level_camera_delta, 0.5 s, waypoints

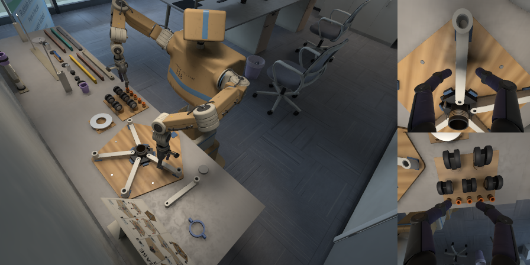R -392 879 1110, 0 100 0, -59 0 81, 47, tips 0 -32 146, 0 32 147. L -93 1000 614, 2 100 2, -38 2 -93, 46, tips 0 31 146, 0 -32 147. Base. Camera 1067, 7 76 64, 100 -9 0

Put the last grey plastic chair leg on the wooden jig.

R501499499500500500501t500500500i500500500 L577476398498406500499t500500500i500501500
